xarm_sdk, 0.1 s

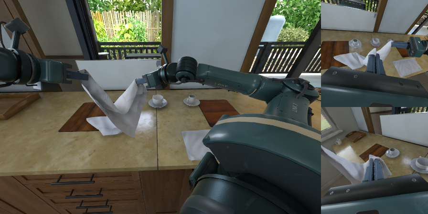R 477 -363 335, 91 15 -37, 15 -99 -3, 4. L 519 -173 395, 34 -83 -44, -92 -39 3, 2. Head -47 34. Camera 89 -65 527, 56 -61 -55, -73 -68 0
right.set_servo_cartesian([477.0, -363.5, 335.3, -176.1, -67.9, 5.2])
right.set_gripper_position(28)
left.set_servo_cartesian([518.6, -172.6, 394.8, 175.4, -64.0, -62.6])
left.set_gripper_position(12)
head.move(-47.3, 33.7)

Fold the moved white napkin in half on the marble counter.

right.set_servo_cartesian([479.6, -365.9, 309.6, -175.0, -69.9, 13.2])
right.set_gripper_position(41)
left.set_servo_cartesian([522.7, -174.4, 413.0, 175.8, -60.6, -59.5])
left.set_gripper_position(0)
